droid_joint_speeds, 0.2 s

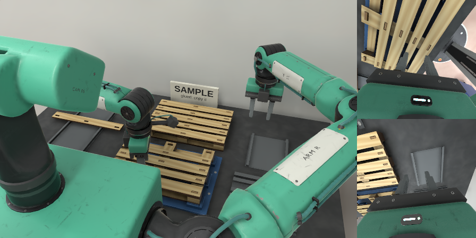R joints 106 40 -108 76 -76 85 34, 701 -300 128, 0 0 -100, 0 -100 0, 45. L joints 92 21 -90 121 92 -90 26, 412 3 90, 0 0 -100, -96 -27 0, 45. Torso joints 549. Base. Camera -162 -291 731, 76 24 -60, 30 -96 -1

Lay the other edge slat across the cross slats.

[0.00, 0.01, 0.00, 0.00, 0.00, 0.00, 0.00, 0.59, 0.04, 0.46, -0.05, -0.02, 0.02, 0.02, 0.88, 0.59, 0.001, 0.000, 0.000, 0.00]
